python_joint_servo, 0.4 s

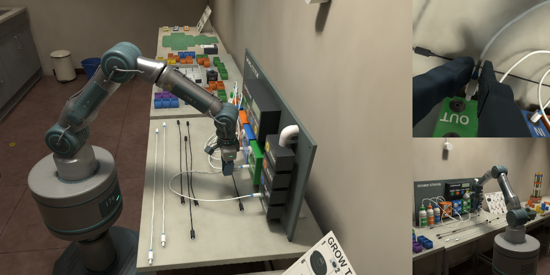R joints -8 36 87 7 56 -22, 639 109 104, 2 11 -99, -44 89 9, 11. Torso joints 85. Base. Camera 821 -759 849, -24 79 -56, 96 30 1
arm.servo_j([-0.137, 0.620, 1.510, 0.123, 0.977, -0.389])
arm.gripper.move(0.011)
torso.move(0.085)
base.move(0.000, 0.000, 0.000)

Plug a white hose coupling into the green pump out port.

arm.servo_j([-0.145, 0.728, 1.394, 0.124, 0.965, -0.348])
arm.gripper.move(0.000)
